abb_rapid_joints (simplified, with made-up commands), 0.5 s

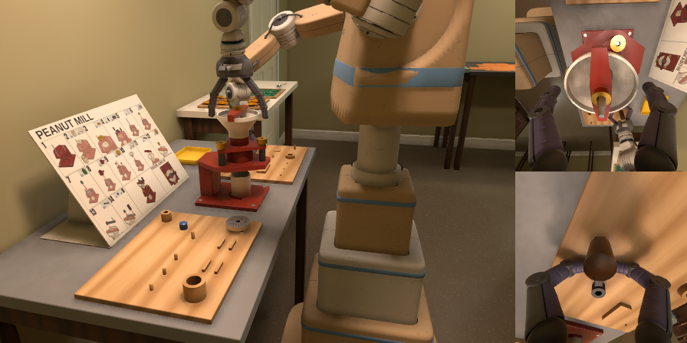R joints 82 21 -127 61 -50 14 -72, 441 -283 10, -5 5 -100, -87 -49 1, 26, tips 0 -23 129, 0 20 130. L joints 115 -3 -110 92 -61 23 7, 360 12 246, -1 -11 -99, 100 -1 -1, 126, tips 0 72 146, 0 -72 147. Torso joints 523. Base. Camera 65 969 478, 23 -90 -37, -97 -24 -2
T_ROB_R: MoveAbsJ [81.9,20.9,-126.8,61.2,-49.9,13.9,-72.5], v10, fine, tool0;
T_ROB_R: g_MoveTo 25.6;
T_ROB_R: Set_thumb [0.0,-22.5,128.7];
T_ROB_R: Set_index [0.0,19.7,129.7];
T_ROB_L: MoveAbsJ [114.5,-3.3,-109.9,91.5,-61.5,22.5,7.3], v10, fine, tool0;
T_ROB_L: g_MoveTo 126.1;
T_ROB_L: Set_thumb [0.0,72.4,145.9];
T_ROB_L: Set_index [0.0,-71.7,146.5];
Set_torso [523.1];
Set_base [0.0,0.0,0.0];

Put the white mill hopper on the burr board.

T_ROB_R: MoveAbsJ [87.1,23.8,-125.3,67.7,-53.6,13.6,-71.1], v80, fine, tool0;
T_ROB_R: g_MoveTo 29.0;
T_ROB_R: Set_thumb [0.0,-23.0,130.3];
T_ROB_R: Set_index [0.0,22.6,130.3];
T_ROB_L: MoveAbsJ [114.5,-3.1,-109.9,91.8,-61.4,22.3,7.4], v10, fine, tool0;
T_ROB_L: Set_thumb [0.0,72.4,146.0];
T_ROB_L: Set_index [0.0,-71.1,146.3];
Set_base [0.0,-0.1,0.0];
